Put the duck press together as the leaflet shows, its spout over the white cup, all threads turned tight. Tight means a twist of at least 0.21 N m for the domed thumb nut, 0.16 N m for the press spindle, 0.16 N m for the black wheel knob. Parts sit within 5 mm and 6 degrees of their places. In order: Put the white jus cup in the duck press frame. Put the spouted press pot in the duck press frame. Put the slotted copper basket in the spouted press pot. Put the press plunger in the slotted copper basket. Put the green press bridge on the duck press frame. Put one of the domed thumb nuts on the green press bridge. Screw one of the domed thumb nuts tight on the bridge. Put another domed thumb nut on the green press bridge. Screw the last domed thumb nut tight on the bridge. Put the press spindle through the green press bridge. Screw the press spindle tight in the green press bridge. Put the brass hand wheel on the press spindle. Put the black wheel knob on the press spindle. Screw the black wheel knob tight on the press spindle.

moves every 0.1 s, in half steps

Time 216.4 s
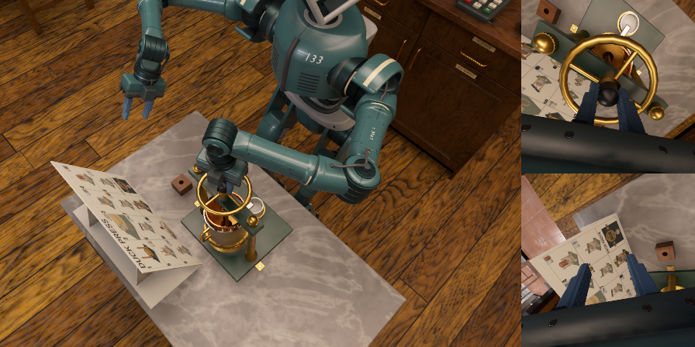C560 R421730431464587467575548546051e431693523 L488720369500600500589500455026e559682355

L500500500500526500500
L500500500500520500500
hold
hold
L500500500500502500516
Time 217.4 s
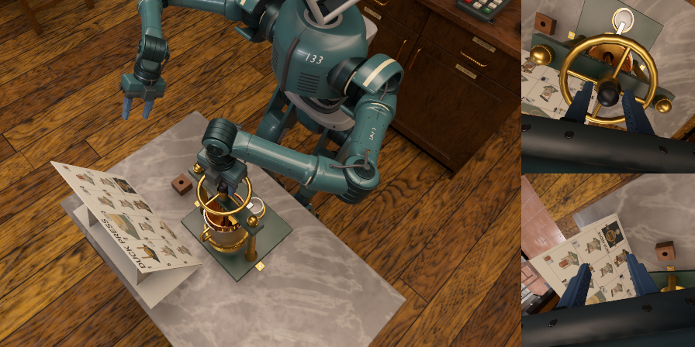C560 R421730431464587467575548546051e431693523 L488720369501600501582500442042e559682355

L500466500e502470506
L503458495499496502500e508458506
L509460487497490505518e517468501
L523462464496472509500e540478493
L537462442494452516500e562490484
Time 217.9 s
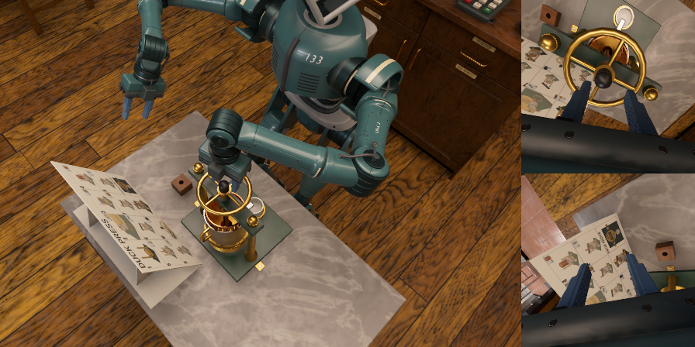C560 R421730431464587467575548545051e431693523 L490710365497600498587502451052e564674355

L546464429492440523500e581494483
L550472428493434525500
L550478428492430523500
L552482427490430524500
L558492427490432524500
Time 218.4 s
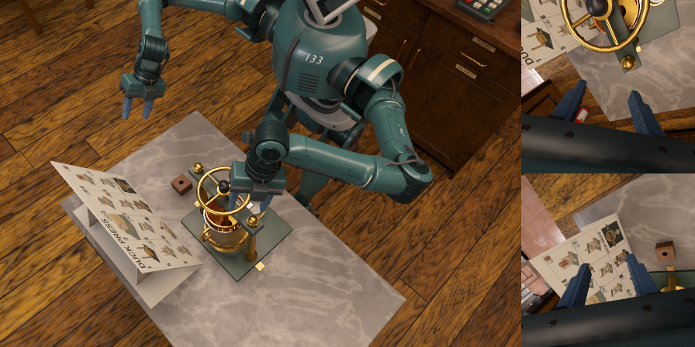C560 R421731431464587467575548546051e431693523 L503703345480596482597522511060e585675351

L565504428491432526500
L570516426492432523500
L574522425492436523500
L575522427493444521500
L575520429494454516500
